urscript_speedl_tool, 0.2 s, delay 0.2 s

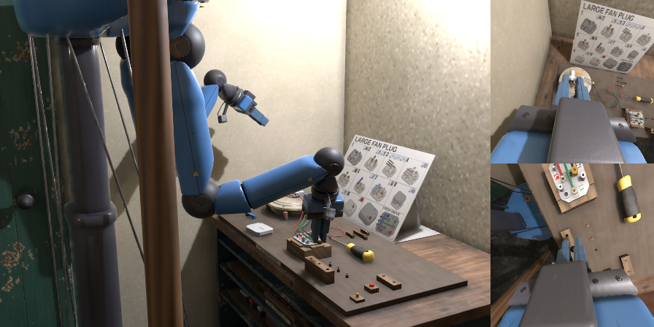R 183 518 1371, -6 96 29, 98 0 20, 11. L 54 290 1890, 69 65 32, 41 0 -91, 15. Base. Camera 638, 0 23 97, 100 2 0

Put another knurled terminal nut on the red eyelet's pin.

speedl(in_tool([0.213, 0.053, 0.104, 0.24, 0.07, -0.73]), a=5) # right
rq_move(238) # right
speedl(in_tool([0.000, 0.000, 0.000, 0.00, 0.00, 0.00]), a=5) # left
rq_move(215) # left
set_base([0.000, 0.000, 0.00])
